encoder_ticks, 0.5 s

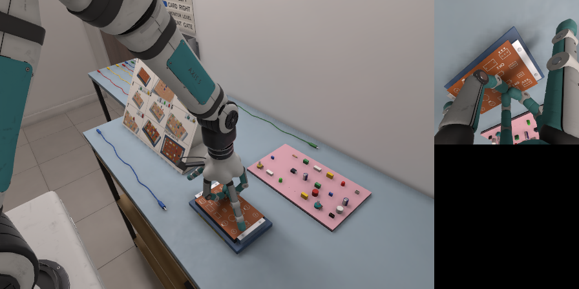R joints -11 27 121 0 32 12, 497 82 845, 1 0 -100, 100 -3 1, 4, tips 0 -10 132, 109 -36 133, 6 8 134, -7 8 134, -109 -36 133. Torso joints 653. Base. Camera 195 -317 1403, 47 64 -61, 77 -63 -7
1928,2351,3425,2047,2411,2190,4,0,-10,132,109,-36,133,6,8,134,-7,8,134,-109,-36,133,653,0,0,2048

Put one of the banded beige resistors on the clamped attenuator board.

1928,2359,3421,2053,2410,2185,0,0,-9,132,109,-36,133,4,5,131,-5,7,132,-109,-36,133,653,0,0,2048
